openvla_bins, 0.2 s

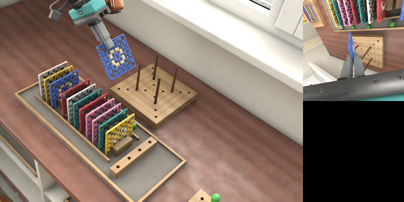R -120 -154 959, 45 81 38, -65 1 76, 5. Camera 1593, 11 -71 -70

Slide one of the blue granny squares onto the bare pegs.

145 128 141 109 143 111 1
